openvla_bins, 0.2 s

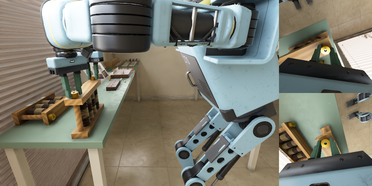R -227 -79 764, 5 95 32, 98 2 -22, 27. L -225 -2 532, 4 95 32, -59 28 -75, 29. Base. Camera 1109, -5 -95 -32

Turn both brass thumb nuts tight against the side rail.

128 128 128 128 128 128 37 128 128 128 128 129 128 37 128 128 128
